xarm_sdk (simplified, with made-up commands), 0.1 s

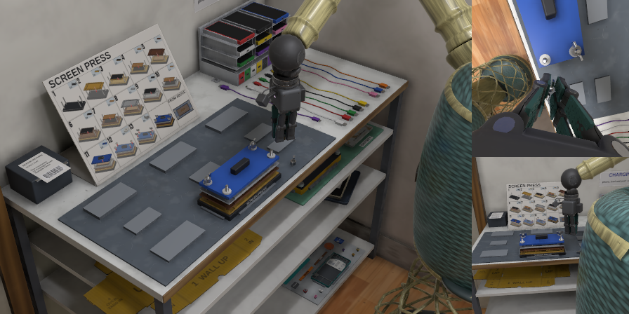R 553 -19 127, 0 -1 -100, 68 -73 1, 11. Base. Camera 80 1346 1107, 33 -74 -59, -91 -40 0
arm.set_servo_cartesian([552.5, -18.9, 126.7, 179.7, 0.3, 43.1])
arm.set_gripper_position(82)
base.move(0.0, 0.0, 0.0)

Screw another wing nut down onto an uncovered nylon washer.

arm.set_servo_cartesian([562.3, 10.7, 136.2, 180.2, 0.1, 63.6])
arm.set_gripper_position(0)
